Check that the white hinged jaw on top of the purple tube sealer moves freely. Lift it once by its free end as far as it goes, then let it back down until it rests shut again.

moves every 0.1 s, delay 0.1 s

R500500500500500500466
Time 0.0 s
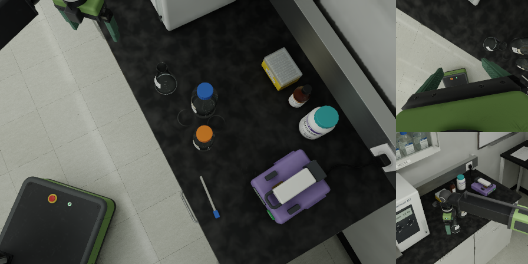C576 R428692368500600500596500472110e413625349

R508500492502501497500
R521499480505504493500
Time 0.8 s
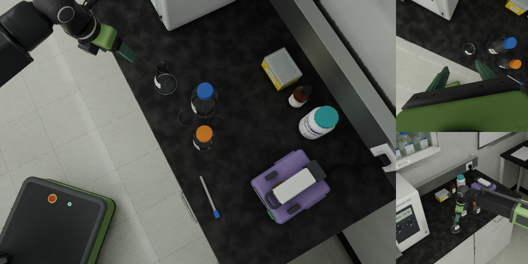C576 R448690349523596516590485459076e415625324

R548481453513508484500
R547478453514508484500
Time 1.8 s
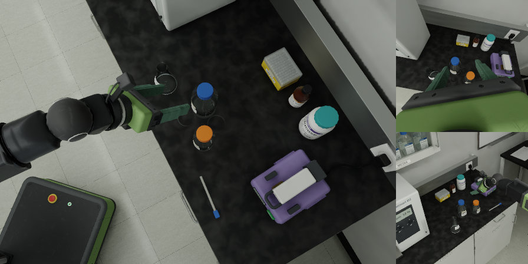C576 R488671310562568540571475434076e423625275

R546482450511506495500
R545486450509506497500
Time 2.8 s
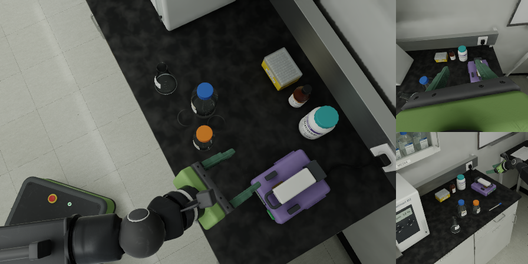C576 R527663268569556545559492420076e454625237

R541500454505505503500
R534500461504505503500
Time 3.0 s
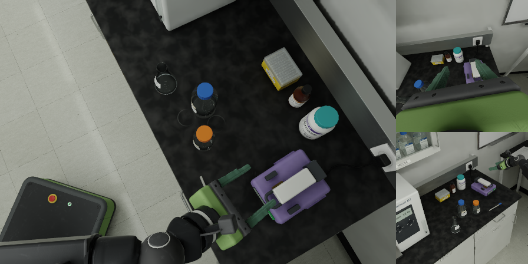C576 R535663260569556545557496418076e461625229

R524500473503503502500
hold
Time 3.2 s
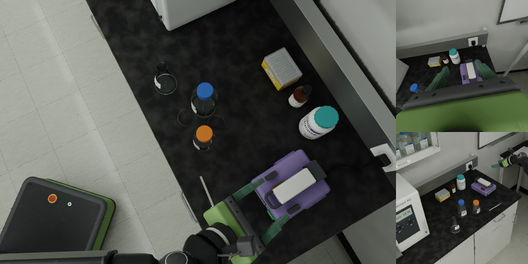C576 R540663253570556545555499416076e468625224

hold
R501499500
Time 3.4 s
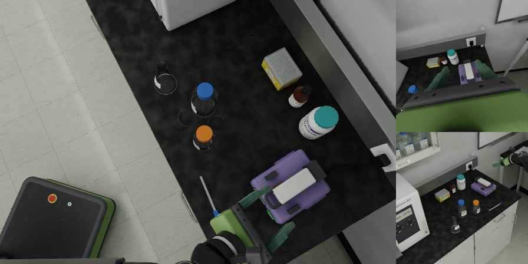C576 R542663251569556545554500416076e471625220

hold
hold
R500500500
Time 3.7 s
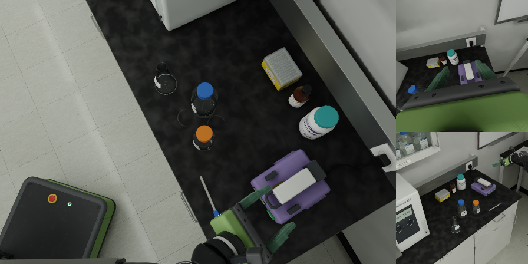C576 R542663251570556545554500416076e471625220

hold
R500501500
R500504500e499504501
R500509500e499509501
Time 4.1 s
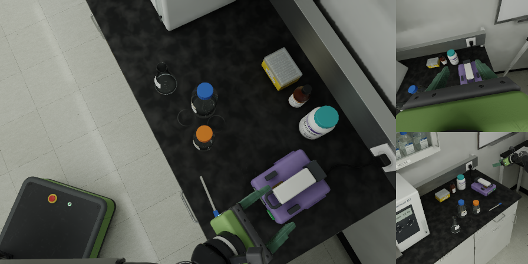C576 R542663251570556545554500416076e471625220

R500515501e499516501
R500520501e499521501
